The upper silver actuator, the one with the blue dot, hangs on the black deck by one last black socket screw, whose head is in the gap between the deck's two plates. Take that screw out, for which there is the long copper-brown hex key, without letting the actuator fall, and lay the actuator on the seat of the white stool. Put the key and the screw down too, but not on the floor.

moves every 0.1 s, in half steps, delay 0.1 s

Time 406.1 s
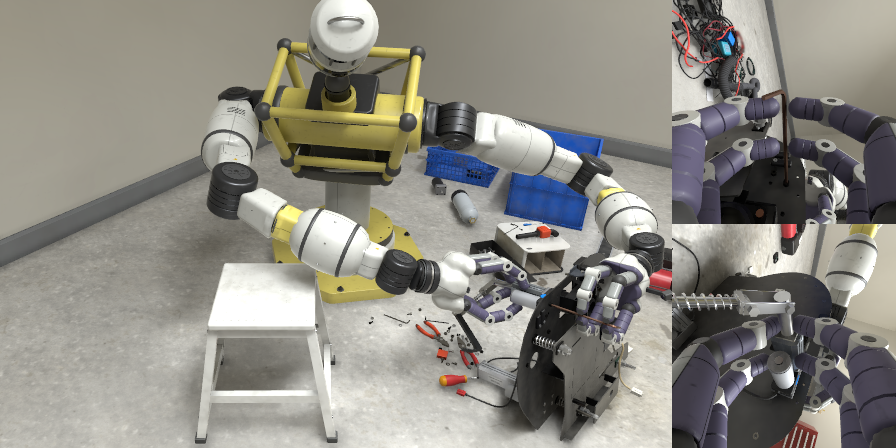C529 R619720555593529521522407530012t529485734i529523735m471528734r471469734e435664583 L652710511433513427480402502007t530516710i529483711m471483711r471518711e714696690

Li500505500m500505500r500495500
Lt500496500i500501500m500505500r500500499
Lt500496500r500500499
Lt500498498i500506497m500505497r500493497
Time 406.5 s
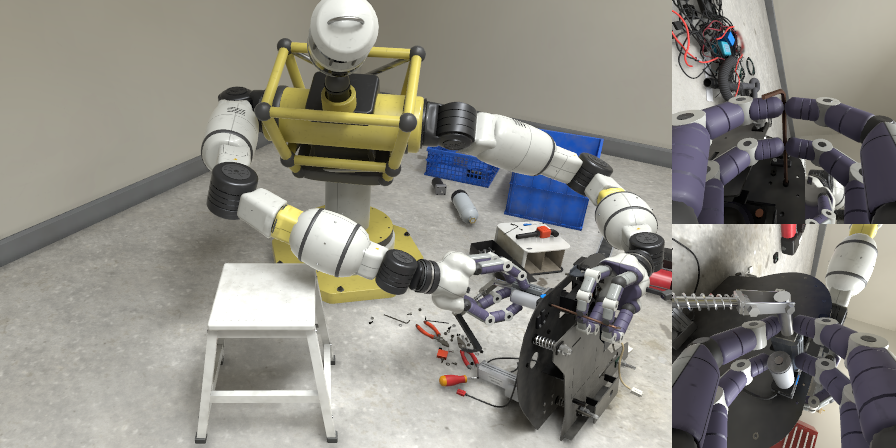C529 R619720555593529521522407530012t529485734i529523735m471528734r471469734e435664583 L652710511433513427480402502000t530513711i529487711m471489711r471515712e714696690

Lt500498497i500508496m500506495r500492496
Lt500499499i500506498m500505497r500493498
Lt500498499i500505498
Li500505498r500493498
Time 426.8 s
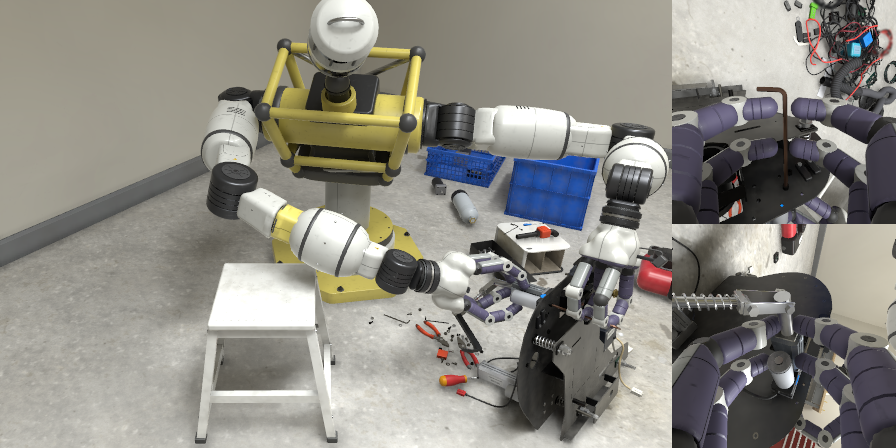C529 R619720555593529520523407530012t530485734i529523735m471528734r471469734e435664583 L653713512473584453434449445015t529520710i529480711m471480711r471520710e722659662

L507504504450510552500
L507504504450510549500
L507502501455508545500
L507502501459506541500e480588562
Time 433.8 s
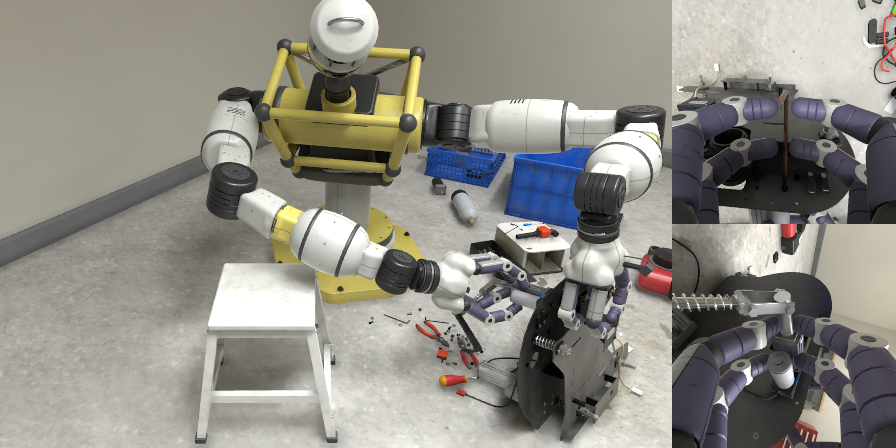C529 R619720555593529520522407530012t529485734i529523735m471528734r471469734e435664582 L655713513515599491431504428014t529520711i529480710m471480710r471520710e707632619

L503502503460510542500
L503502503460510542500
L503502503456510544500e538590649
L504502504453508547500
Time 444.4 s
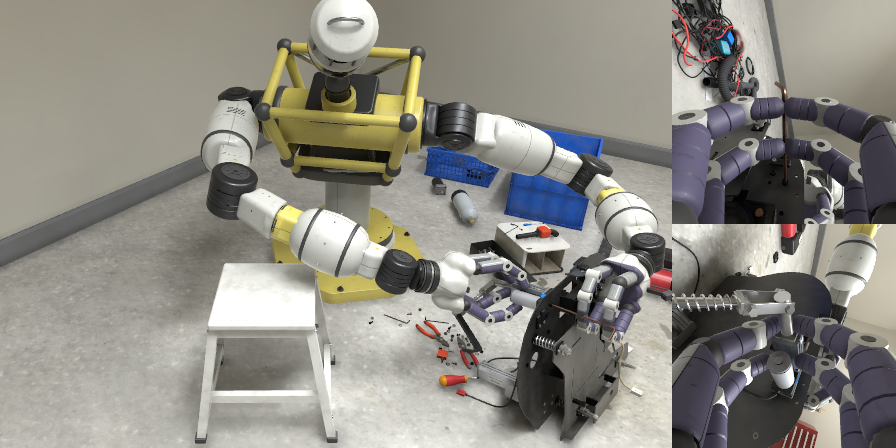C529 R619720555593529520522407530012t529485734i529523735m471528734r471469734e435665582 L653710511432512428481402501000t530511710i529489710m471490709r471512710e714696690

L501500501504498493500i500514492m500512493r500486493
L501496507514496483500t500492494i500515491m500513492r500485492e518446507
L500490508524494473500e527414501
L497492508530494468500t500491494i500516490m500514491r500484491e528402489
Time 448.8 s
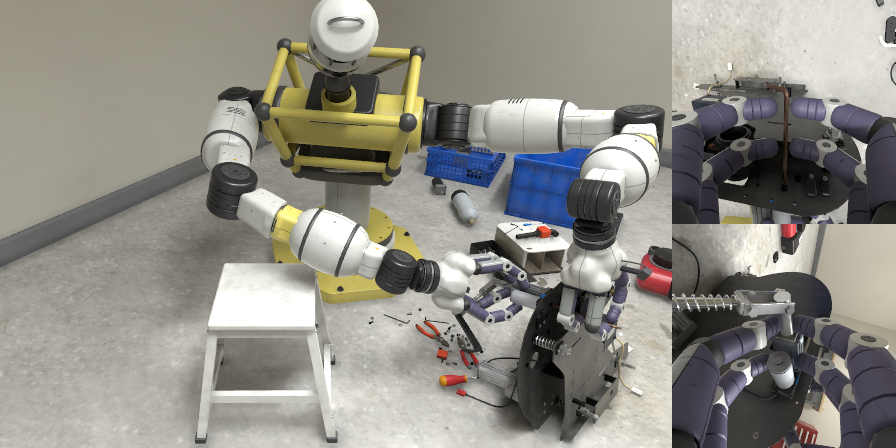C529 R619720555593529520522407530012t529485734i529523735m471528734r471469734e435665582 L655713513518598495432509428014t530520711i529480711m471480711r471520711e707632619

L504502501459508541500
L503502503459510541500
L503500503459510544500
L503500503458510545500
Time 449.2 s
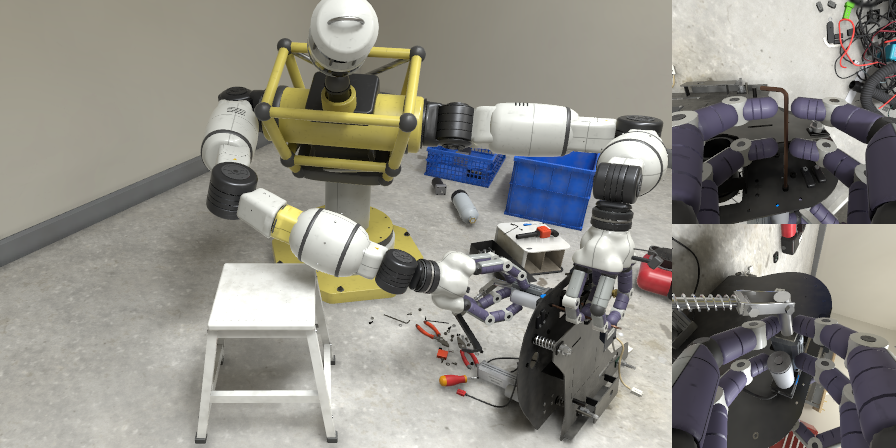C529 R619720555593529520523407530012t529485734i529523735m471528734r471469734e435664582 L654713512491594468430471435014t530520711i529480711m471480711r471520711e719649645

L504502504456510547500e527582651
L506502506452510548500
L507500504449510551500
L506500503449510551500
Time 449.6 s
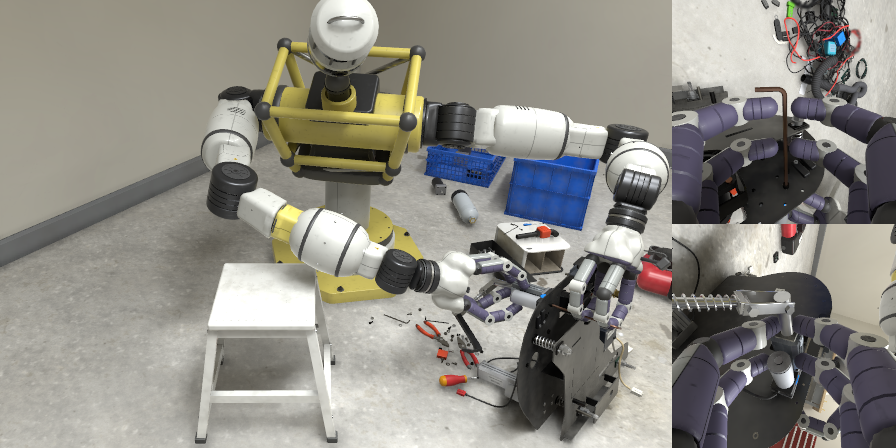C529 R619720555593529520523407530012t529485734i529523735m471528734r471468734e435664583 L653712512462574444440434454014t530520711i529480711m471480711r471520711e722664673

L507502501452508548500
L507502501458508542500
L507502501459506541500e476598549
L506502500463506537500e473598532
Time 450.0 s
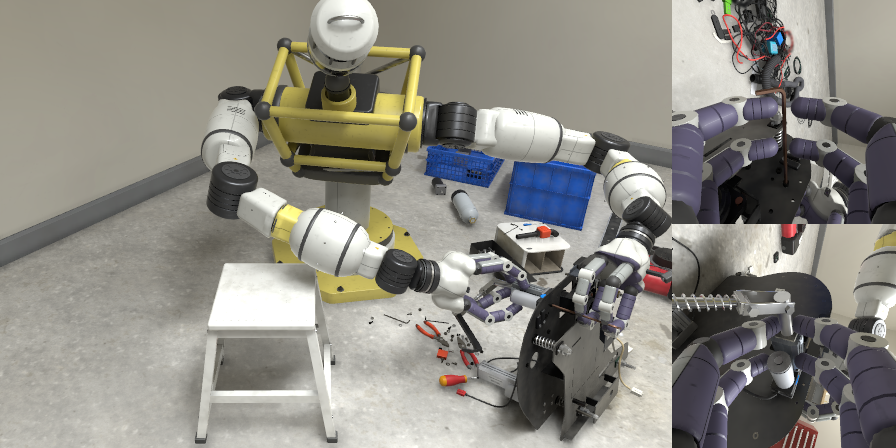C529 R619720555593529520523407530012t529485734i529523735m471528734r471468734e435664583 L653711511442543431459411479015t530520711i529480711m471480711r471520711e720677686

L506504500469506531500e469600517
L503500497477504523500e473580507
hold
L499498499497500503500
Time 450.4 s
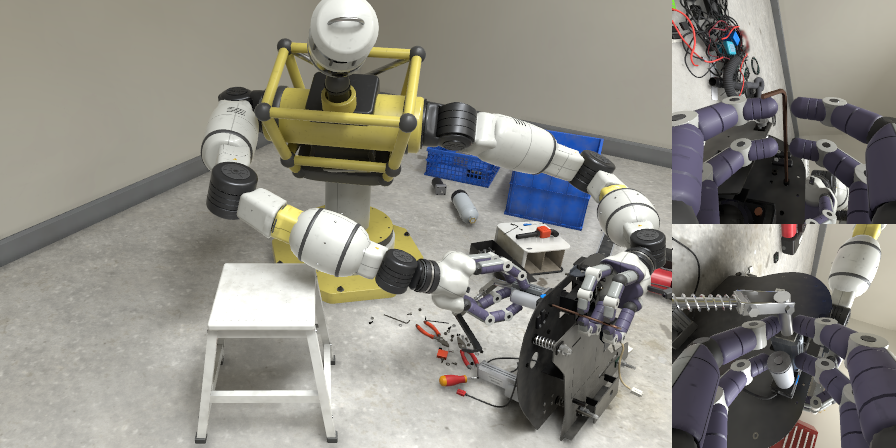C529 R619720555593529520523407530012t529485734i529523735m471528734r471469734e435664582 L653710511432513428480402502015t530520711i529480711m471480711r471520711e714696690

hold
Lt500497500i500503500m500502500r500498500
Lt500494500i500505500m500505500r500495500
Li500505500r500495500
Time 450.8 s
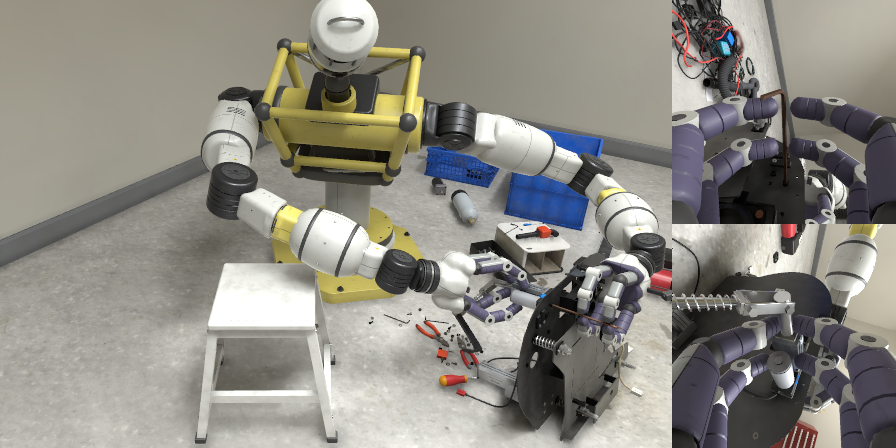C529 R619720555593529520523407530012t529485734i529523735m471528734r471469734e435665582 L653710511432512427480402502009t530517711i529482711m471482711r471518711e714696690

Lt500496500i500505500m500505500r500495500
Lt500496500i500505500m500505500r500495500
Li500505500m500505500r500500499
Lt500496500i500500499m500505500r500500499
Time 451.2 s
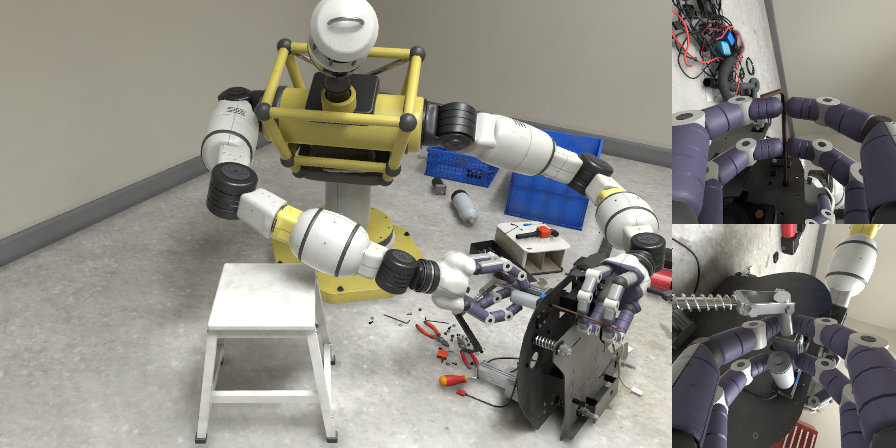C529 R619720555593529520523407530012t529485734i529523735m471528734r471469734e435665582 L653710511432512427480402502001t530512711i529486712m471487711r471514711e714696690

Lt500497497i500508495m500506496r500492495
Lt500491492i500517489m500514490r500482490
Lm500514490
L500502500t500491494m500513492r500484492
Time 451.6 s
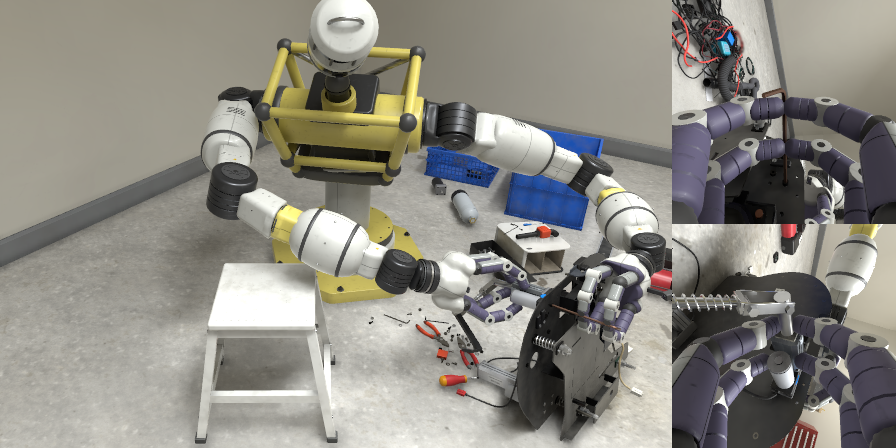C529 R619720555593529520523407530012t529485734i529523735m471528734r471469734e435665582 L653710511432512428480402502000t530511710i529489710m471490709r471513709e714696690

Li500516491m500514492r500483492
Li500516490m500514491r500483491
Lt499490493i500517489m500515490r500482490
hold
Lt500489493i500518489m500516490r500481490
L500498506507498490500i500519488m500517489r500481489e510472507
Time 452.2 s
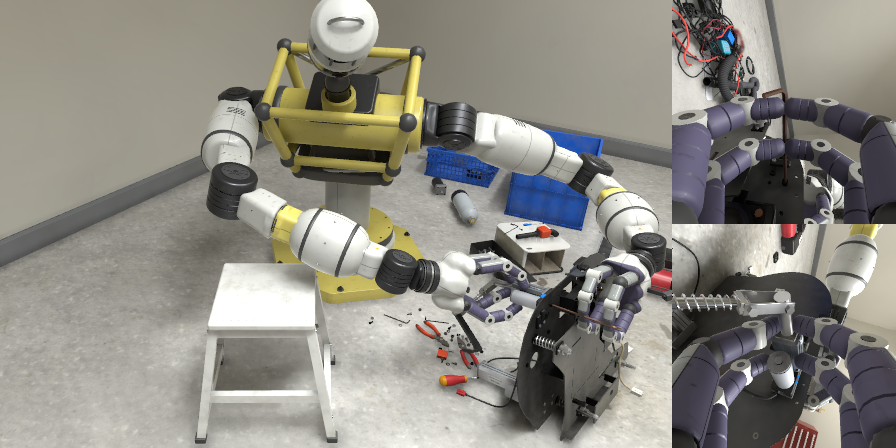C529 R619720555593529520523407530012t529485734i529523735m471528734r471469734e435665582 L653710511432513428481402501000t529511710i529489710m471490709r471512709e714696690

L501494510518494479500e521434507
L499490510527494470500t500488492i500520487m500518488r500479488e528408500
L496492507530494468500e527404484
L493496504534496466500i500521486m500520486r500478486e523416466
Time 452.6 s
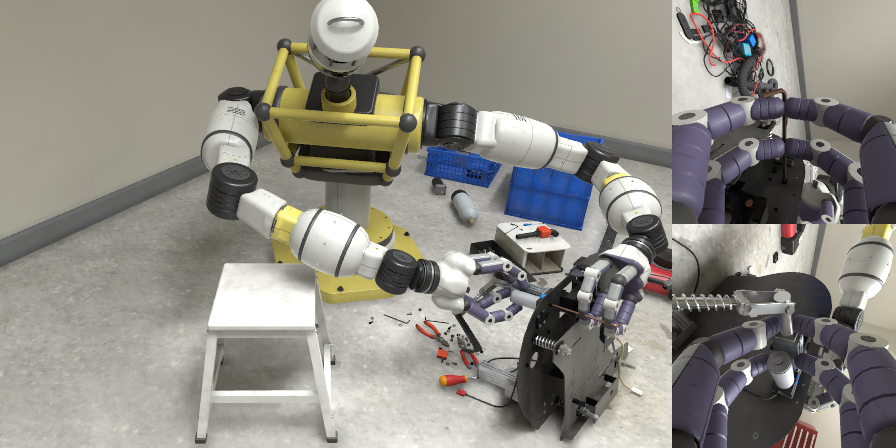C529 R619720555593529520522407530012t529485734i529523735m471528734r471469734e435665582 L654710512440534428466407485000t530511709i529489710m471490710r471512710e719681690

L492496503537496463500t500487492i500522486e520418449
L490496501542494458500t500487491i500523485m500521485r500477485e517414421
L490496501548492452500e511416393
L490498501550492451500
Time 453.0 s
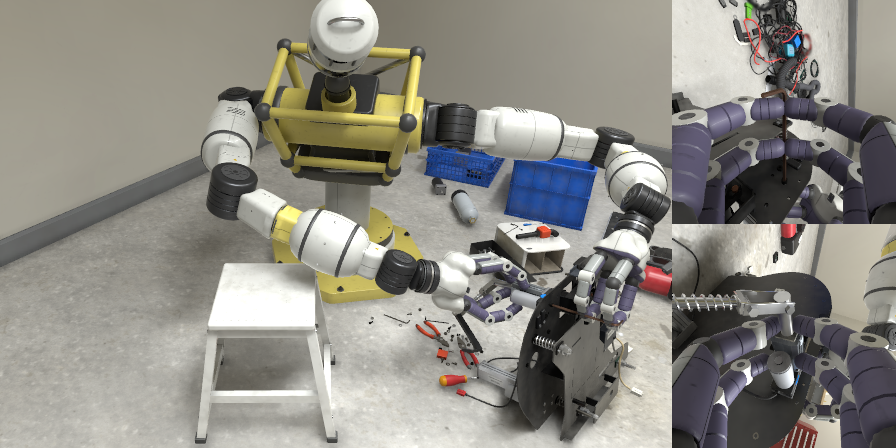C529 R619720555593529520522407530012t529485734i529523735m471528734r471469734e435665582 L654710512457567440445427458000t530510709i529489710m471490710r471512710e722665676

L489498500550492451500
L490500499548492452500
L490500499548492452500
L490500499544492453500
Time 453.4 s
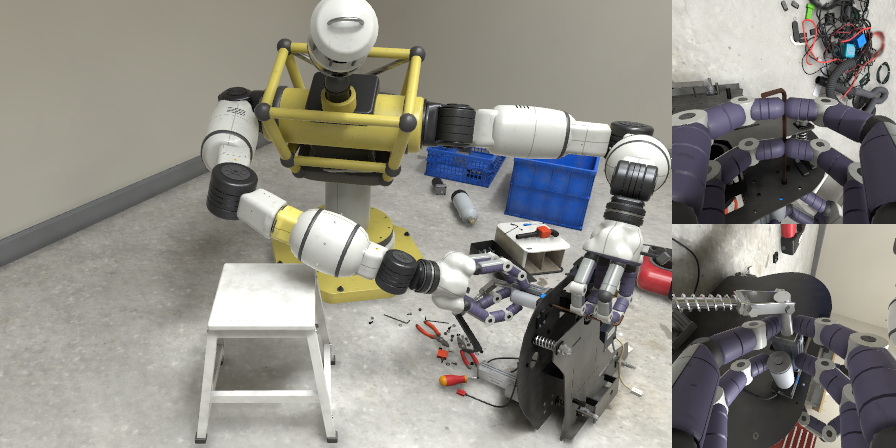C529 R619720555593529520522407530012t529485734i529523735m471528734r471469734e435665582 L655711513485592465432464436000t530510709i529489710m471490710r471512710e719650647

L489500500544492453500e445426343
L492502500544492453500e434424349
L490502499544492453500
L492504500542494455500
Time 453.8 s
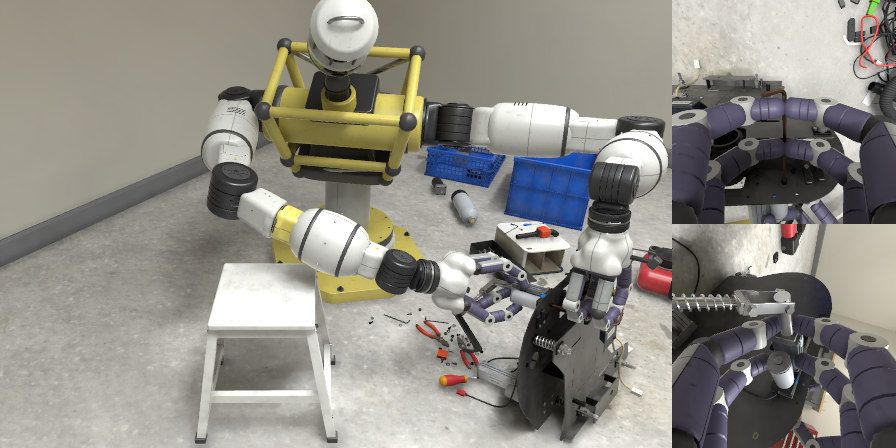C529 R619720555593529520522407530012t529485734i529523735m471528734r471469734e435664583 L655711513510599490431500427000t530511710i529489710m471490710r471512710e711640624

L492504500544494453500e398446358
L492506500544492451500
L492504500544494451500
R499498499 L490506501538496456500e387466395
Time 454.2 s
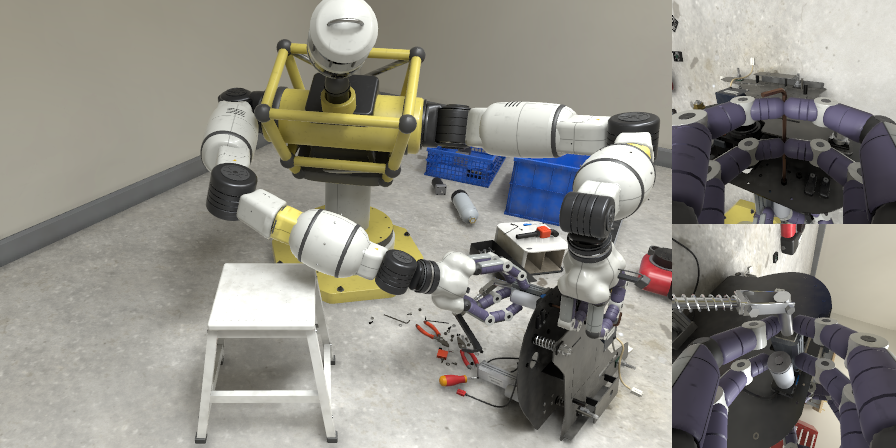C529 R619720555593529520522407530012t529485734i529523735m471528734r471469734e435665582 L655711514537590522442541430000t530511710i529489710m471490710r471512710e692629597

L490506501530498465500e395450418
L493502504516500476500e432456455
hold
hold
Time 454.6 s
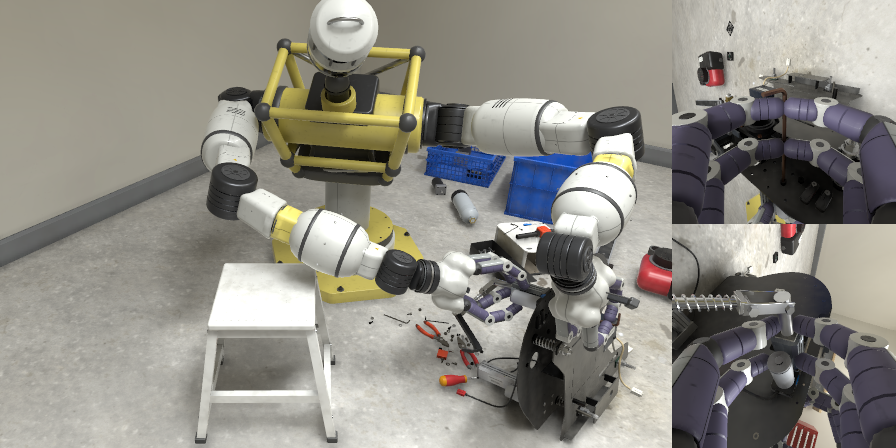C529 R619720555593529520522407530012t529485734i529522735m471528734r471468734e435665582 L656710514552576540454564438000t530511710i529489710m471490709r471512709e672622579

L497502506497504497500
hold
R499500499 Lt500488492i500520487m500519488r500480488
L497504506501502496500t500495497i500509495m500509495r500491495
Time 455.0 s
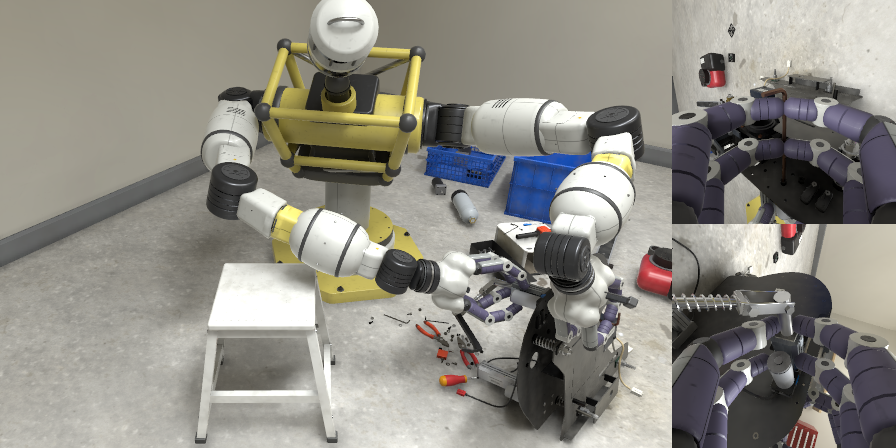C529 R619720555593529520523407530012t529485734i529523735m471528734r471468734e435665582 L656710514552576539454563438000t530511710i529489710m471490709r471512709e672621580

L497504506503502494500t500501500i500499500m500499500r500501500e486490491
L497504506503502494500t500503500i500497500m500497500r500503500
Lt500505500i500495500m500495500r500505500
Lt500507500i500492500m500492501r500507501
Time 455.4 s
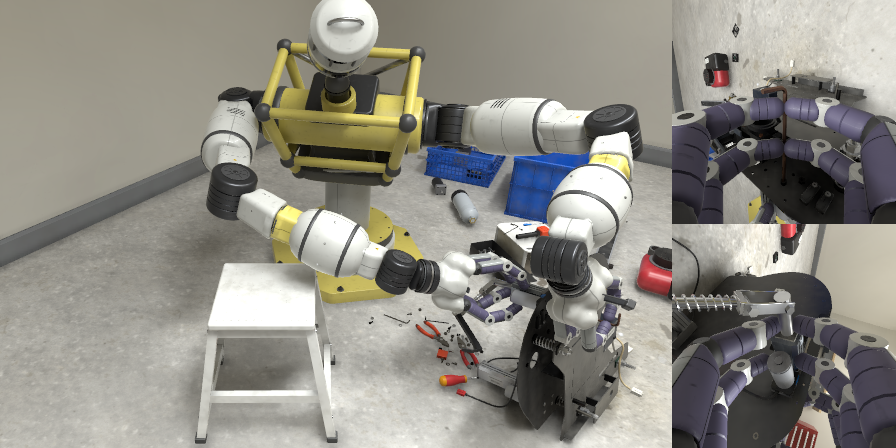C529 R619720555593529520522407530012t529485734i529523735m471528734r471468734e435665582 L655711515554574540456566439002t530514710i529486710m471487709r471514709e670620578

Lt500506500m500493501r500506501
hold
L500500500499500501500
L504504501486502514500
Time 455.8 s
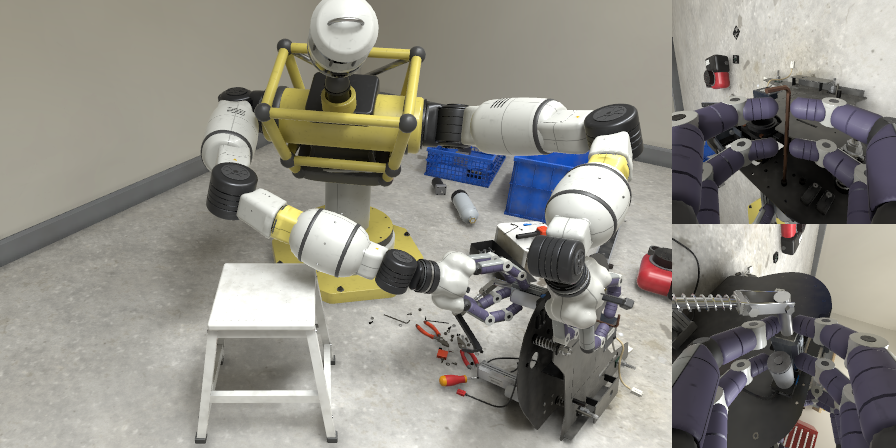C529 R619720555593529520522407530012t529485734i529523735m471528734r471468734e435665582 L655711515555574539456565439014t530520710i529480710m471480710r471520710e670620579

L508510503472506528500t500501501i500499501
L511506503462508538500
L507504501459510541500
R500500500 L506500503459508544500
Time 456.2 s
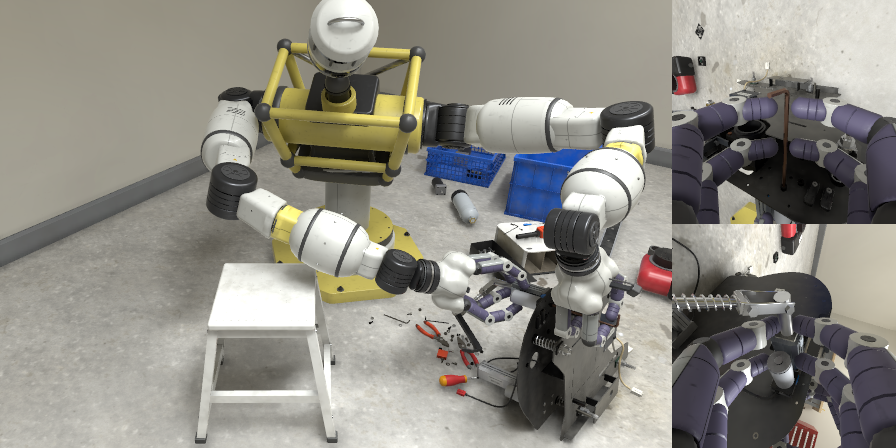C529 R619720555593529520522407530012t529485734i529523735m471528734r471468734e435665582 L656712514539591517440539430015t530521711i529480711m471480710r471520710e690623596

L506500503459508544500
R499500499 L506500503460508542500e595550632
L503500503460508542500
L501498501460508542500
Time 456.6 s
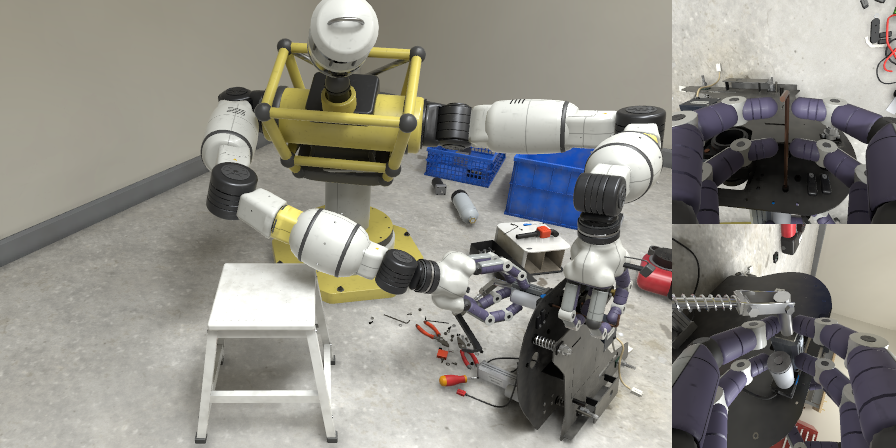C529 R619720555593529520522407530012t529485734i529522735m471528734r471468734e435665582 L655713513512599489430501428015t530521711i529480711m471480710r471520710e709633621

L504502504459508544500
L503502503459510544500
L503502503458510542500
L504504504455510545500e535586651
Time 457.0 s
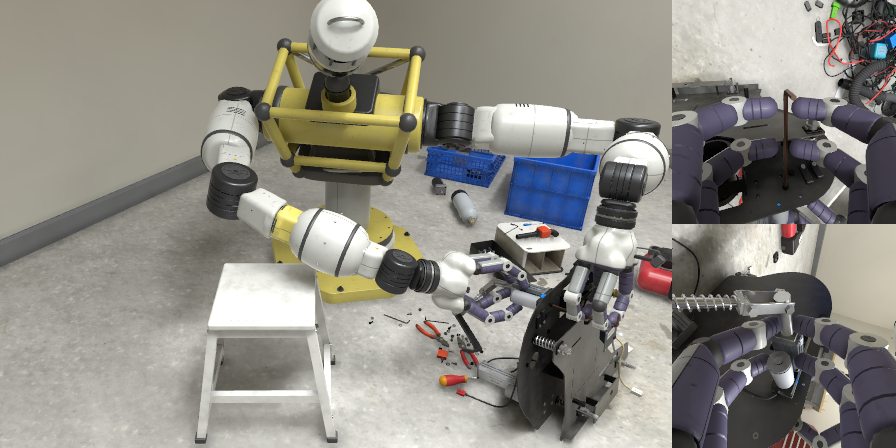C529 R619720555593529520523407530012t529485734i529523735m471528734r471468734e435664582 L654712512484591463431463438015t530521711i529480711m471480710r471520710e720651648

L504504504453510547500
L506500503449512551500
L511500506446510554500e501584648
L506500503449510551500e490594617
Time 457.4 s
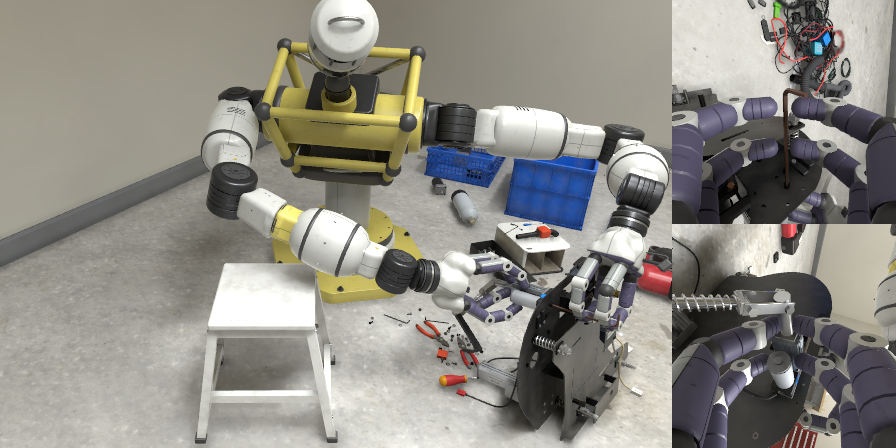C529 R619720555593529520523407530012t529485734i529523735m471528734r471468734e435664582 L653712511459570442442431457016t530521711i529479711m471480710r471520710e722661669

L507504504455508545500
L507502501459508541500e479594561
L506504500463506540500e476592541
L504506499466506537500e472598525
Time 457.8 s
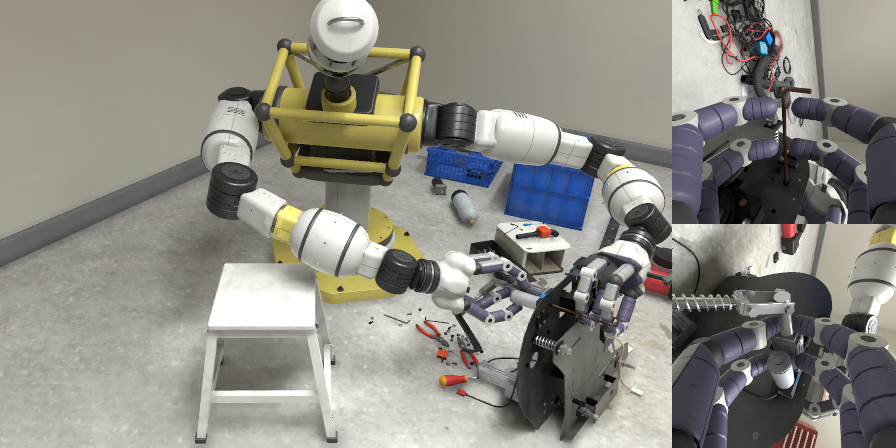C529 R619720555593529520523407530012t529485734i529522735m471528734r471468734e435664582 L653710511437531429467406488016t530521711i529479711m471480710r471520710e719683689

L503506500470506530500e470594513
L501502499482504518500
hold
hold
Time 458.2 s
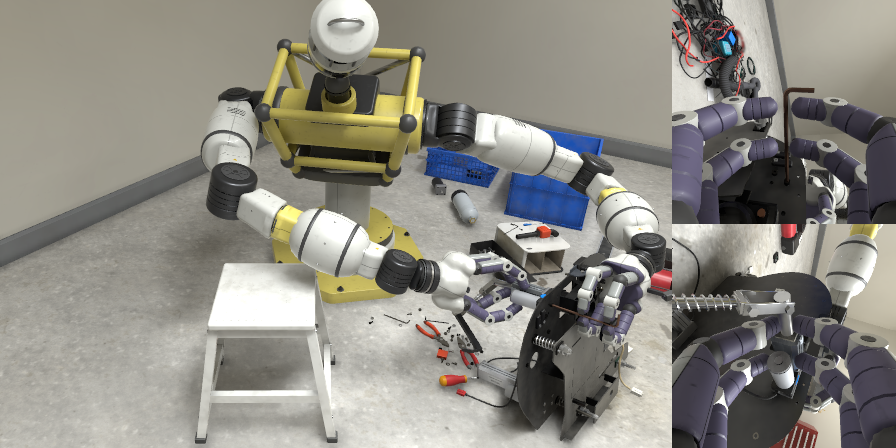C529 R619720555593529520523407530012t529485734i529523735m471528734r471468734e435665582 L653710511432512428480402502016t530521711i529479711m471480710r471520710e715696690

hold
Lt500494500i500505500m500505500r500495500
L500500500
Li500506500m500505500r500495500
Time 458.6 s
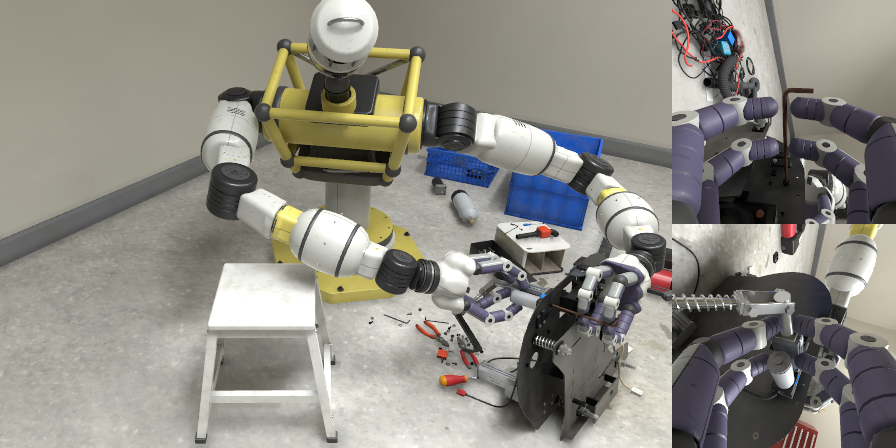C529 R619720555593529520522407530012t529485734i529523735m471528734r471468734e435665582 L653710511432513428480402502007t530516711i529483711m471483710r471517710e715696690

Lt500496500i500506500m500505500r500495500
Lt500496500i500505500m500505500r500495500
Lt500496500i500501500m500505500r500500499
Lt500500499i500502498m500501499r500498498
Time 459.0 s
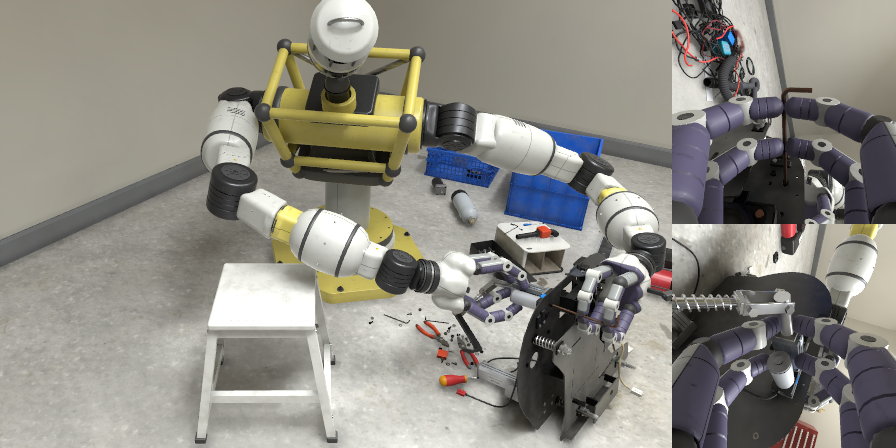C529 R619720555593529520522407530012t529485734i529523735m471528734r471468734e435665582 L653710511432513428480402502000t530512711i529486712m471488711r471514711e715695690

Lt500495495i500513492m500509494r500488493
Lt500490492i500519488m500515489r500482490
Lt500492495i500515492m500512493r500485493
L500502500i500515491m500513492r500485492
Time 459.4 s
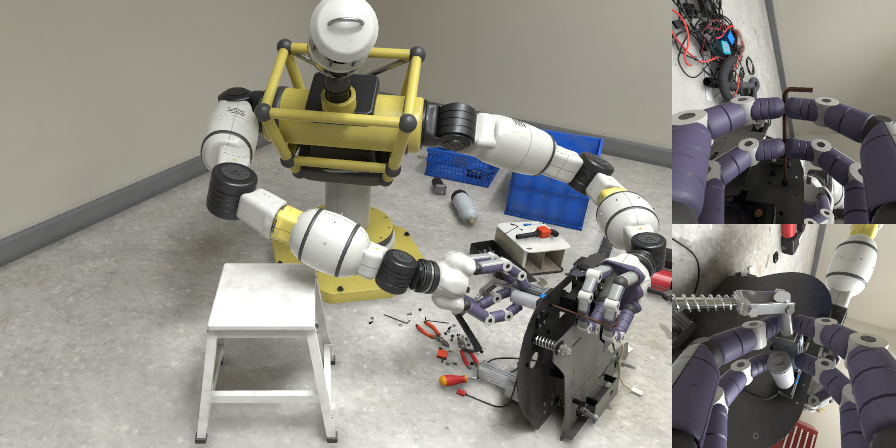C529 R619720555593529520522407530012t529485734i529523735m471528734r471468734e435665582 L653710511432513428480402501000t530511709i529489710m471490709r471513709e715695690

hold
Lt500491494i500516490m500514491r500484491
Lm500515491r500483491
hold
L500500500501498496500t500490493i500518489m500516490r500482490
L500498506511496486500e511464508
L500492511521494476500t500489493i500519488m500517489r500481489e520434506
L499492510528494469500e527408493
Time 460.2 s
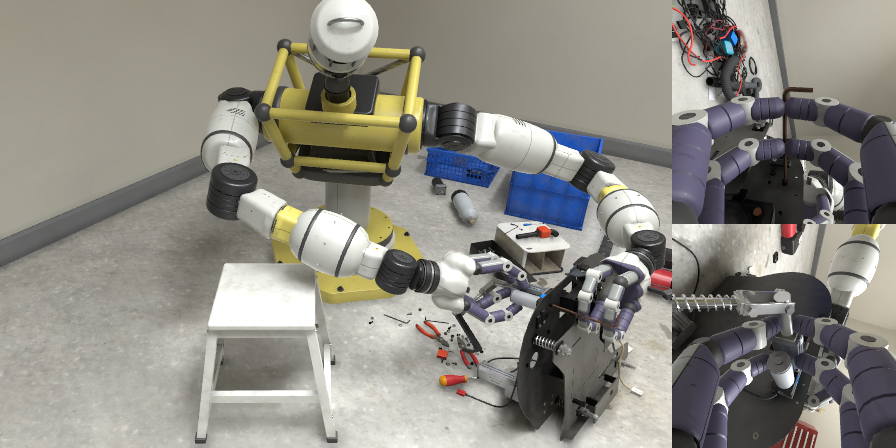C529 R619720555593529520522407530012t529485734i529523735m471528734r471469734e435665582 L653710512434520427476403495000t530511709i529489710m471490710r471512710e717689691

L494494506531496466500t500488492i500520487m500519487r500480487e527404476
L492496503534496466500e521418459
L492496503540496460500t500487492i500521487m500520486r500479486e518420439
L490498501547494456500e516416411
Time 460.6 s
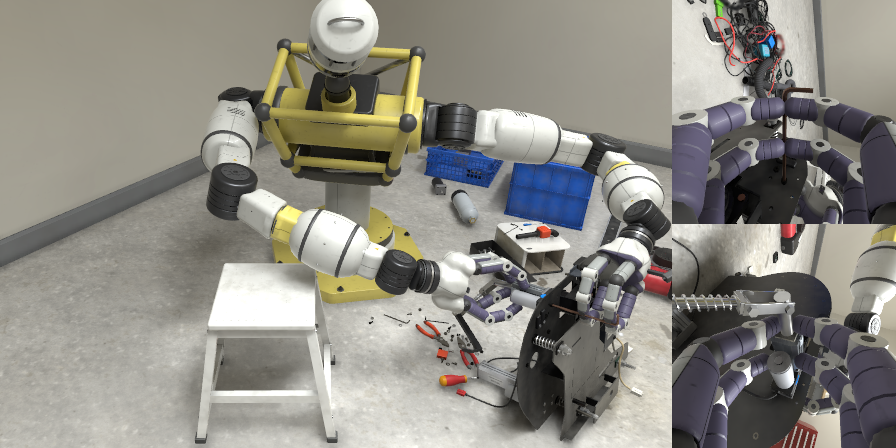C529 R619720555593529520522407530012t529485734i529523735m471528734r471469734e435665582 L654710512446548431457414473000t530511710i529489710m471490710r471512710e721672684

L490496501550492451500t500487491i500522486m500521485r500477485e509416381
L490498501550492451500
L492498500548492452500t500486490i500524484m500522484r500476484
L490500499550492453500
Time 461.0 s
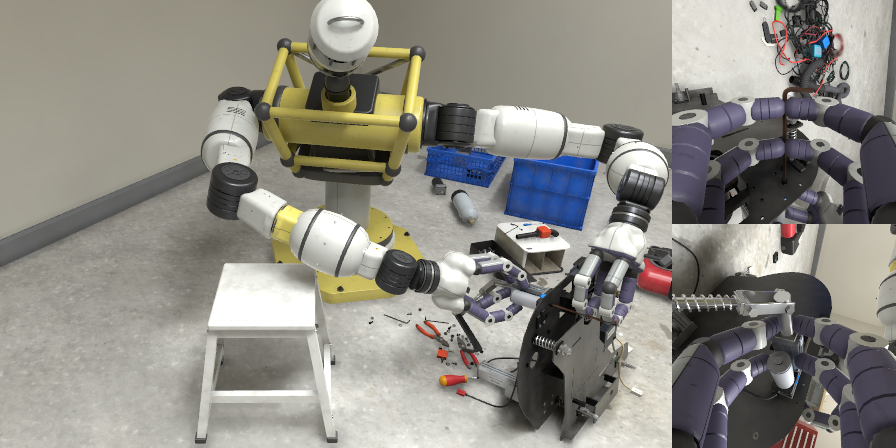C529 R619720555593529520522407530012t529485734i529522735m471528734r471468734e435665583 L654710513467578447439439449000t530511710i529489710m471490710r471512710e722660667

L490502499547492453500
L490502499547494453500
L492502500545494455500e439426343
L492502500544492453500
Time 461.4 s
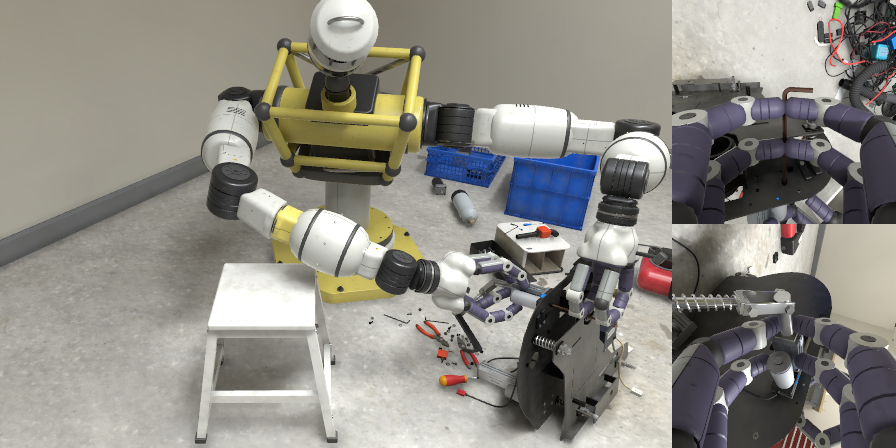C529 R619720555593529520522407530012t529485734i529522735m471528734r471468734e435665582 L655711513495596474431478431000t530511709i529489710m471490710r471512710e716646637

L492502500542492452500
L492504500544494453500e405438357
L492504500544494453500
L492504500544492451500
